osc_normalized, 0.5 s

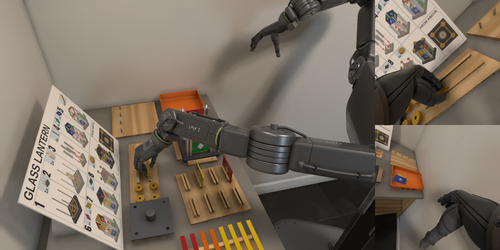R 400 -309 251, 0 0 -100, 95 -32 0, 81, tips 13 -10 103, 18 89 104, 3 90 105, -11 90 102, -24 88 86. L 724 130 23, 0 0 -100, -91 -42 0, 12, tips 13 -27 105, 17 -52 105, 3 -51 106, -10 -53 102, -23 -54 92. Base. Camera 450 692 695, 19 -75 -64, -97 -23 -1

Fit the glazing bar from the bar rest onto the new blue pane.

[0.000, 0.000, 0.000, 0.000, 0.000, 0.000, -1.00, 0.000, 0.000, 0.000, 0.000, 0.000, 0.000, 0.000, 0.000, 0.000, 0.000, 0.000, 0.000, 0.000, 0.000, 0.000, 0.000, 0.000, 0.000, 0.000, 0.000, 0.000, 1.00, 0.001, -0.034, -0.009, 0.000, 0.038, -0.003, 0.005, 0.035, -0.007, 0.000, 0.071, 0.001, -0.001, 0.065, 0.001, 0.000, 0.000, 0.000]
